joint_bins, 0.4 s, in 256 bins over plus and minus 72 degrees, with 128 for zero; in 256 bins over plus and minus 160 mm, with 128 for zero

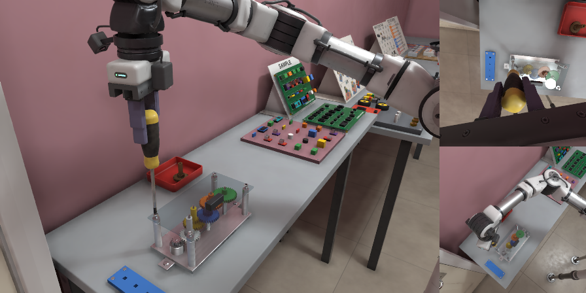R joints -21 107 -78 81 -76 104 -113, 491 498 1054, 2 0 -100, 62 -78 1, 33. Torso joints 590. Base. Camera 12 692 1275, 73 -52 -44, -58 -82 1

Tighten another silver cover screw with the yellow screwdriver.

128 131 123 128 131 125 182 55 128 128 128 128
